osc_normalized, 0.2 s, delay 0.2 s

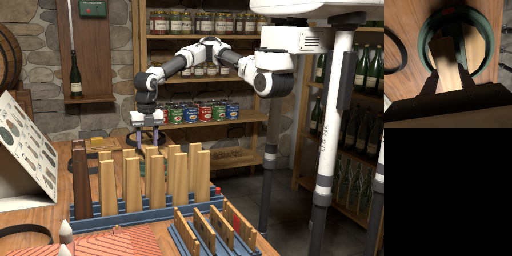R 627 -176 88, 0 0 -100, -100 1 0, 47. Base. Camera 893 978 502, -34 -90 -29, -94 35 2

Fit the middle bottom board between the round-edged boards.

[-0.019, -0.012, -0.042, 0.000, -0.007, 0.000, 0.32, 0.000, 0.000, 0.000]
